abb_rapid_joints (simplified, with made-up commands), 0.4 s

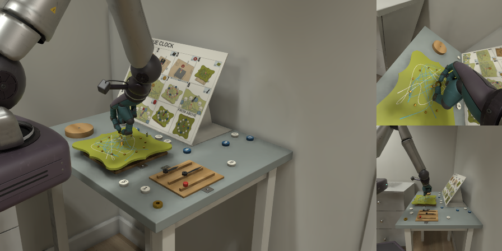R joints 6 42 8 112 -115 -33 49, 468 114 67, -1 -1 -100, 30 95 -1, 6, tips 18 31 107, 18 61 108, 6 44 64, -10 43 57, -22 41 52. Torso joints 713. Base. Camera -263 -646 507, 75 55 -37, 59 -81 2
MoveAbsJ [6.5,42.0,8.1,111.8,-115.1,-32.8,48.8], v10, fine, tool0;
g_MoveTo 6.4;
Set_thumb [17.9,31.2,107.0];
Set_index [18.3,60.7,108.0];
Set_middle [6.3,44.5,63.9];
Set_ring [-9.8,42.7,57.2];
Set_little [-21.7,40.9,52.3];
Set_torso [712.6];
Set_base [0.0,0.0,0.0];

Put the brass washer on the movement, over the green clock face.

MoveAbsJ [8.0,45.7,10.0,110.9,-114.3,-30.4,46.4], v50, fine, tool0;
g_MoveTo 0.0;
Set_thumb [17.7,34.5,105.3];
Set_index [19.0,56.1,105.9];
Set_ring [-9.9,42.9,57.0];
Set_little [-21.4,41.0,52.3];
Set_base [0.0,-0.2,0.0];
